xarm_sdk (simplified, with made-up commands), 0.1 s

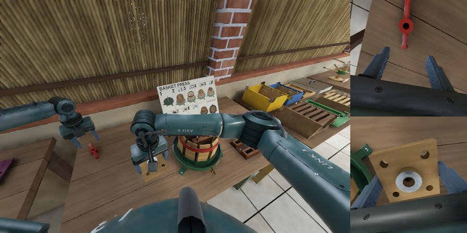R 332 115 145, -1 1 -100, -59 81 2, 93. L 426 456 115, -2 -1 -100, 68 -74 0, 64. Base. Camera 114 8 571, 76 7 -64, 9 -100 0
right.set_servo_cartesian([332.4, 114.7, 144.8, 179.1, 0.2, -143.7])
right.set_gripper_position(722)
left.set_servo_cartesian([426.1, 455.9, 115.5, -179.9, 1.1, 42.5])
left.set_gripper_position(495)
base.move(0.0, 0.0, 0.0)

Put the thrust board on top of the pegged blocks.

right.set_servo_cartesian([376.3, 64.7, 196.4, 179.5, -0.1, -145.7])
right.set_gripper_position(649)
left.set_servo_cartesian([440.1, 481.9, 80.5, -180.0, 0.5, 47.4])
